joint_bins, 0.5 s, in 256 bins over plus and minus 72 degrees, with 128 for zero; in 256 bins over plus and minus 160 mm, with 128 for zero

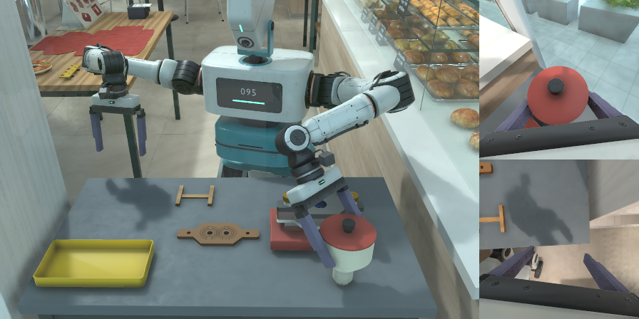R joints 146 80 -121 127 -73 98 -138, 343 -340 94, 14 1 -99, 8 -100 0, 128. L joints 118 35 -118 86 -105 92 -74, 598 354 97, 32 56 -77, 87 -50 0, 112. Torso joints 193. Base. Camera 1384 386 788, -81 -27 -52, -31 95 -3

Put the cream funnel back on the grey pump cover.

128 128 128 128 128 128 128 255 141 128 135 131 136 142 123 211 128 128 128 128
